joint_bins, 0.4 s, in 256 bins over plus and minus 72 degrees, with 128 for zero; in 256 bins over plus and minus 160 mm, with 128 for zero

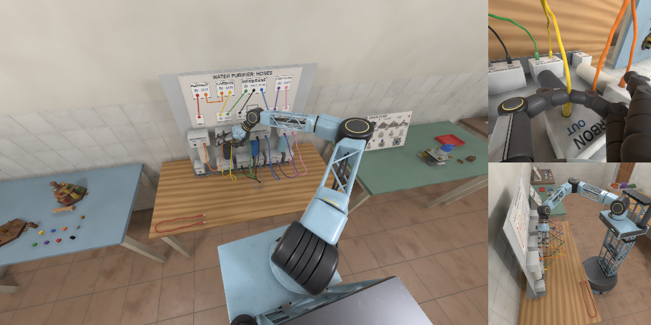R joints 55 81 81 101 -65 50 -45, 781 55 1143, 19 52 -83, 7 84 54, 0, tips 0 -12 157, 30 98 175, 0 6 158, -30 101 173. Torso joints 740. Base. Head -16 50. Camera 11 182 1887, 62 -18 -76, -28 -96 0

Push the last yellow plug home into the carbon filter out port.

127 128 128 127 129 129 127 0 128 128 128 128 125 130 128 128 128 128 123 131 128 128 128 128 128 128
